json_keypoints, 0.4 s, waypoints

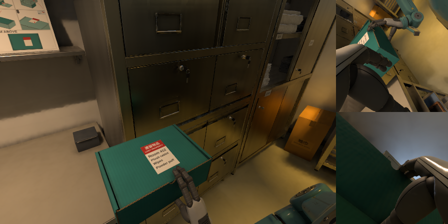R 358 -243 210, 99 -1 12, -12 1 99, 96, tips 15 -11 122, 21 112 119, 4 104 126. L 318 120 304, 17 1 -99, -2 100 1, 96, tips 16 12 123, 21 -106 124, 4 -107 125. Base. Head -34 29. Camera 115 -52 621, 72 -50 -48, -57 -82 0
{"right": {"points": [239.2, -241.9, 195.9, 365.1, -243.2, 152.2, 351.6, -242.5, 267.4], "thumb": [15.0, -11.3, 121.8], "index": [21.3, 112.1, 119.4], "middle": [3.6, 103.9, 125.7]}, "left": {"points": [297.8, 118.2, 422.3, 316.9, 177.6, 304.6, 319.0, 61.7, 303.5], "thumb": [15.6, 12.0, 123.1], "index": [21.1, -105.5, 124.3], "middle": [4.1, -106.8, 125.4]}, "base": [0.0, 0.0, 0.000], "head": [-0.601, 0.499]}

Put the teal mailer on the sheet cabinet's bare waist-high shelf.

{"right": {"points": [239.5, -241.7, 195.7, 365.2, -242.9, 156.3, 351.9, -242.4, 264.4], "thumb": [14.9, 6.5, 125.0], "index": [21.3, 103.3, 122.4], "middle": [3.4, 95.1, 126.7]}, "left": {"points": [298.0, 118.3, 422.3, 317.1, 177.8, 304.5, 319.2, 61.8, 303.4], "thumb": [16.1, 12.1, 123.1], "index": [21.0, -105.6, 124.3], "middle": [4.1, -106.1, 125.0]}, "base": [0.0, -127.4, 0.000]}
